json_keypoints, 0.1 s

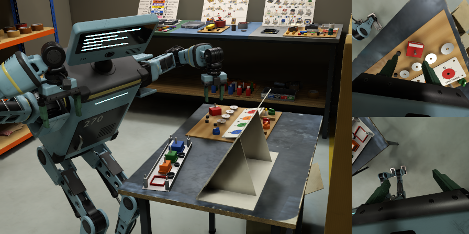R 342 -323 278, 0 0 -100, 0 -100 0, 110. L 301 516 96, 0 0 -100, 53 85 0, 62. Base. Camera 1480 -1000 776, -64 67 -37, 74 67 -4
{"right": {"points": [341.5, -323.1, 398.1, 341.6, -258.0, 278.1, 341.6, -388.0, 278.0]}, "left": {"points": [301.2, 516.3, 215.6, 322.6, 550.7, 95.5, 279.2, 481.1, 95.8]}, "base": [0.0, 0.0, 0.000]}

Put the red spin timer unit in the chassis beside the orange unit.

{"right": {"points": [341.6, -323.2, 397.8, 341.6, -258.1, 277.8, 341.6, -388.1, 277.7]}, "left": {"points": [295.7, 531.7, 208.4, 315.1, 567.9, 88.5, 276.1, 495.8, 88.4]}, "base": [-0.1, -0.1, 0.000]}
